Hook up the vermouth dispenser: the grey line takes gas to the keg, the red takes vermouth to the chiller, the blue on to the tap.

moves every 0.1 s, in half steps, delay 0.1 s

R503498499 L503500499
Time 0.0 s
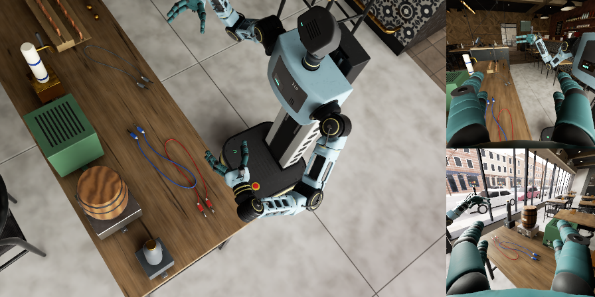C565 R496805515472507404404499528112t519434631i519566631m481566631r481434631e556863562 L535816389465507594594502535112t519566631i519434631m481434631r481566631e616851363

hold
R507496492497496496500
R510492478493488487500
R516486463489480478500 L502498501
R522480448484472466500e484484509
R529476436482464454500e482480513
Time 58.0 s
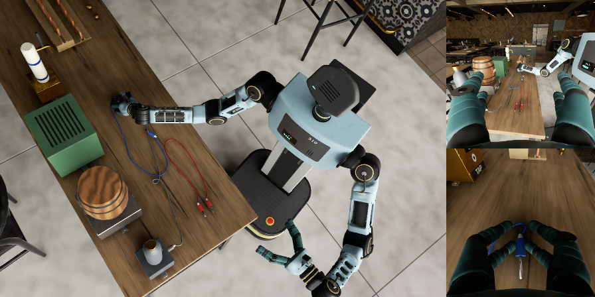C565 R425911485444557560573500569025t519479631i519521631m481514628r481486628e532872457 L575816317434507575575502566112t519566631i519434631m481434631r481566631e660851321

Rm500496499r500505499
Rm500497500r500504500
Rm500498500r500503500
Rm500499501r500501501
Rt500498500i500502500m500502501r500498501
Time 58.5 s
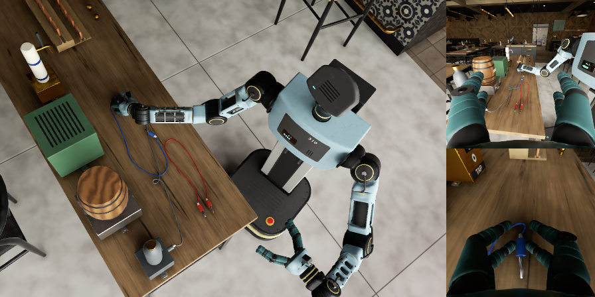C565 R425911485444557560573500569026t519479631i519521631m481515628r481485628e532872457 L575816317434507575575502566112t519566631i519434631m481434631r481566631e660851321

R502496501m500503501r500496501
R502494501m500504501r500495501
R502492501m500506502r500494502
Rr500495502
R502494501m500504501r500496501
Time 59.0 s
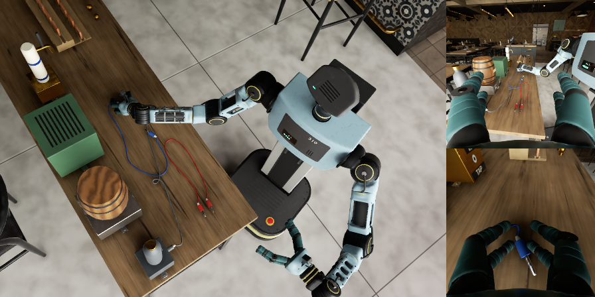C565 R425910485444557560573500569030t519477631i519523631m481519630r481481630e532872457 L575816317434507575575502566112t519566631i519434631m481434631r481566631e660851321

hold
hold
hold
R504480500t500502499i500497499m500497499r500503499e501500507
R509460496t500507498i500489497m500489497r500511497
R523438488t500504499i500494499m500494499r500505499
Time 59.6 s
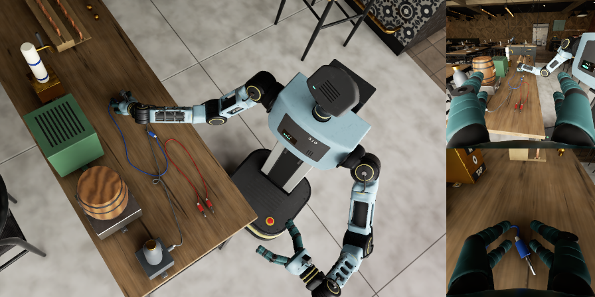C565 R425909485444557560573500568029t519477631i519523631m481523631r481477631e532872457 L575816317434507575575502566112t519566631i519434631m481434631r481566631e660851321

R541426475t500508498i500487496m500487496r500513496
R562428461t500497502i500505502m500505502r500496502
R580442451500504500500t500496502i500506502m500506502
R590460440500512500500e553522470
R596478439498524499500t500498500e547516460
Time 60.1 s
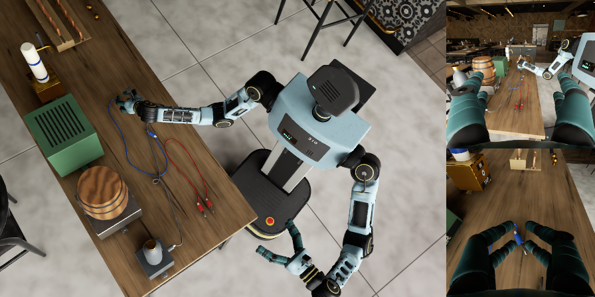C565 R435895479444557559573500569020t519481631i519517630m481517630r481483630e541876456 L575816317434507575575502566112t519566631i519434631m481434631r481566631e660851321

R593496439497532498500r500498500e536510451
R586512444497536496500e529506448
R569526454499534497500e521502454
R552536467499528497500
R532538479498518499500
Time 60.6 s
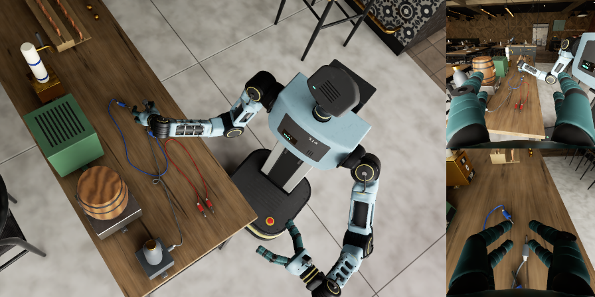C565 R454894466458559569585500552026t519479631i519521631m481521631r481479631e550879446 L575816317434507575575502566112t519566631i519434631m481434631r481566631e660851321

R516534491
R508524498
hold
hold
hold
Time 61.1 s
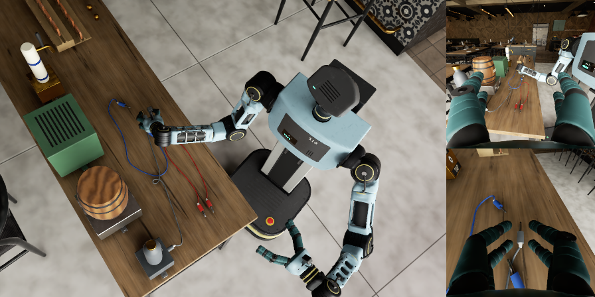C565 R458901463463560571589500545026t519479631i519521631m481521631r481479631e552879444 L575816317434507575575502566112t519566631i519434631m481434631r481566631e660851321

hold
hold
hold
R499500502
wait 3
R495510513500502500500
R490522522
R487538523
R491546516
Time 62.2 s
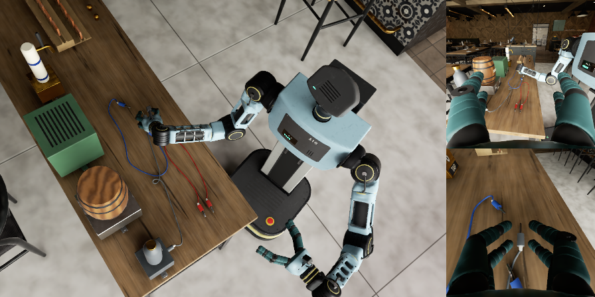C565 R457903466464560572590500545026t519479631i519521631m481521631r481479631e551879444 L575816317434507575575502566112t519566631i519434631m481434631r481566631e660851321

R498542508500500500500
R501532503
R502518501
hold
hold
